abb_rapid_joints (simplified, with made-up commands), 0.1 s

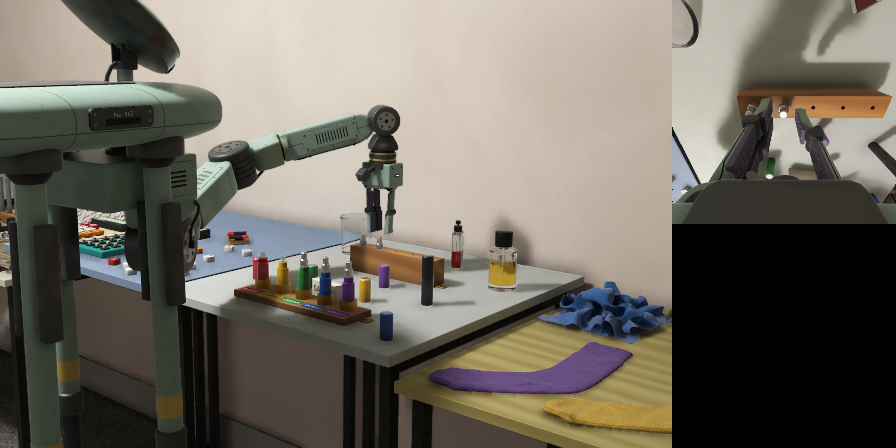R joints -26 106 81 68 79 104 141, 822 -98 118, 0 0 -100, -9 -100 0, 29. Torso joints 619. Base. Camera -848 -1199 512, 79 58 -19, 59 -80 0
MoveAbsJ [-26.2,105.7,80.5,68.3,78.6,104.4,140.5], v10, fine, tool0;
g_MoveTo 29.0;
Set_torso [619.1];
Set_base [0.0,0.0,0.0];

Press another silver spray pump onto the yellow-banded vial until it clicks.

MoveAbsJ [-26.9,104.5,81.1,70.0,79.2,103.1,139.9], v100, fine, tool0;
Set_base [-0.2,0.1,0.0];
